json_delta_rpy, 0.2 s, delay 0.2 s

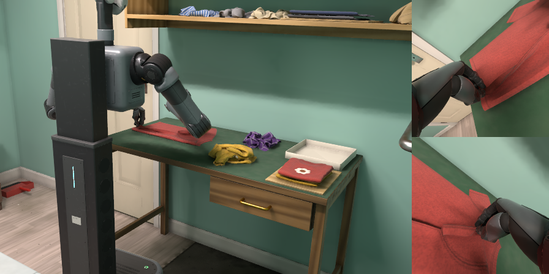R 570 -137 47, 2 0 -100, 98 -18 2, 0, tips 16 45 120, 24 56 124, 6 57 123, -13 53 121. L 535 185 35, 1 0 -100, -99 14 0, 0, tips 17 -44 121, 25 -59 125, 6 -58 124, -13 -52 121. Base. Camera -1280 -1093 637, 86 41 -29, 44 -90 3

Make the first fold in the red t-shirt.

{"right": {"position": {"x": -4.8, "y": 0.5, "z": -0.9}}, "left": {"position": {"x": -3.7, "y": 0.6, "z": -0.9}}}
